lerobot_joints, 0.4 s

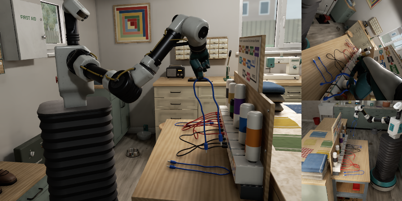R joints 49 64 87 95 -109 -60, 443 -491 442, 24 -9 -97, 34 94 0, 0, tips 17 37 106, 19 51 108, 7 45 63, -10 43 56, -22 41 51. Torso joints 425. Base. Camera -56 -1369 593, 31 93 -22, 95 -32 -4
{"j1.pos": 49.2, "j2.pos": 64.1, "j3.pos": 87.4, "j4.pos": 94.6, "j5.pos": -109.2, "j6.pos": -59.6, "grip.pos": 0, "thumb_x.pos": 17.4, "thumb_y.pos": 36.7, "thumb_z.pos": 106.5, "index_x.pos": 19.4, "index_y.pos": 51.0, "index_z.pos": 107.7, "middle_x.pos": 6.7, "middle_y.pos": 44.8, "middle_z.pos": 62.9, "ring_x.pos": -10.1, "ring_y.pos": 42.6, "ring_z.pos": 55.7, "little_x.pos": -21.6, "little_y.pos": 41.4, "little_z.pos": 50.9, "t1.pos": 425.0, "forward.pos": 0.0, "left.pos": 0.0, "turn_left.pos": 0.0}

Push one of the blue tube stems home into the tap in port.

{"j1.pos": 49.3, "j2.pos": 64.0, "j3.pos": 87.6, "j4.pos": 94.5, "j5.pos": -109.2, "j6.pos": -59.4, "grip.pos": 0, "thumb_x.pos": 21.5, "thumb_y.pos": 63.3, "thumb_z.pos": 86.0, "index_x.pos": 25.4, "index_y.pos": 25.8, "index_z.pos": 85.2, "middle_x.pos": 6.7, "middle_y.pos": 44.9, "middle_z.pos": 63.0, "ring_x.pos": -10.6, "ring_y.pos": 42.1, "ring_z.pos": 56.0, "little_x.pos": -21.2, "little_y.pos": 41.4, "little_z.pos": 50.9, "t1.pos": 425.0, "forward.pos": -19.8, "left.pos": -39.9, "turn_left.pos": 0.0}
